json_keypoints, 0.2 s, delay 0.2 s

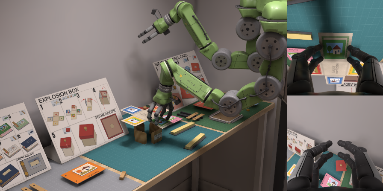R 583 -339 441, 79 -20 -57, -24 -97 0, 12, tips 18 -14 147, 18 14 147, -18 14 147, -18 -14 147. L 512 -21 123, 17 -15 -97, 64 76 0, 65, tips 18 39 147, 18 -42 147, -18 -41 147, -18 42 146. Base. Camera 568 1766 833, 1 -95 -32, -100 0 -1
{"right": {"points": [487.3, -314.9, 509.4, 586.6, -323.1, 440.6, 578.8, -354.6, 440.6], "thumb": [18.3, -14.2, 146.7], "index": [18.4, 14.1, 146.8], "middle": [-18.4, 14.4, 147.0], "ring": [-18.4, -13.9, 146.7]}, "left": {"points": [491.3, -3.3, 239.9, 539.2, 11.3, 122.9, 484.7, -53.3, 123.1], "thumb": [18.3, 38.9, 146.8], "index": [18.4, -41.6, 147.0], "middle": [-18.4, -41.1, 146.6], "ring": [-18.4, 42.2, 146.4]}, "base": [0.0, 0.0, 0.000]}

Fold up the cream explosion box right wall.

{"right": {"points": [487.1, -314.8, 509.6, 586.4, -322.8, 440.7, 578.5, -354.5, 440.7], "thumb": [18.3, -14.1, 146.6], "middle": [-18.4, 14.1, 146.9], "ring": [-18.4, -13.6, 146.9]}, "left": {"points": [503.0, -13.7, 201.8, 535.0, 3.9, 82.3, 490.3, -49.1, 82.6], "thumb": [18.3, 33.9, 146.3], "index": [18.4, -33.5, 146.2], "middle": [-18.4, -33.1, 146.0], "ring": [-18.4, 34.3, 146.2]}, "base": [0.0, 0.2, 0.000]}
